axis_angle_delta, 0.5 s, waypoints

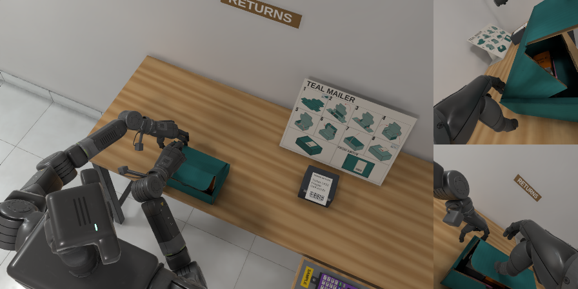R 468 43 1000, 47 0 -88, 88 -1 47, 61, tips 15 9 124, 23 85 125, 7 85 125, -10 41 66, -22 39 59. L 597 107 858, 12 -21 -97, -50 83 -24, 69, tips 15 -5 124, 24 -89 125, 6 -89 125, -10 -40 66, -22 -39 60. Base. Camera -157 -322 2257, 50 17 -85, 40 -91 5

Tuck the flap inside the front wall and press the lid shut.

right position: 0.5 0.0 -1.8; gripper: 6.0; thumb: 0.0 0.0 0.0; index: 0.0 0.0 0.0; middle: 0.0 0.0 0.0; ring: 0.0 0.0 0.0; little: 0.0 0.0 0.0
left position: 0.0 0.0 0.1; gripper: 7.0; thumb: 0.0 0.0 0.0; index: 0.0 0.0 0.0; middle: 0.0 0.0 0.0; ring: 0.0 0.0 0.0; little: 0.0 0.0 0.0
base: 0.0 0.0 0.0
